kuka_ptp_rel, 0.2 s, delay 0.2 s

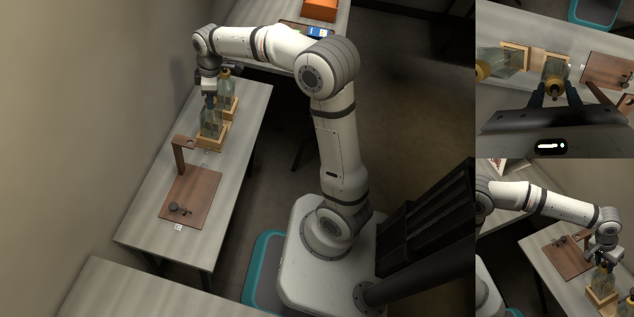R joints 30 22 94 0 64 133, 521 -269 215, 0 0 -100, -30 95 0, 40. Torso joints 404. Camera 269 402 948, 12 -54 -83, -96 -28 5

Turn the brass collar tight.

PTP_REL {A1 0.02, A2 0.02, A3 0.00, A4 0.01, A5 -0.02, A6 7.59}
GRIP(54.5)
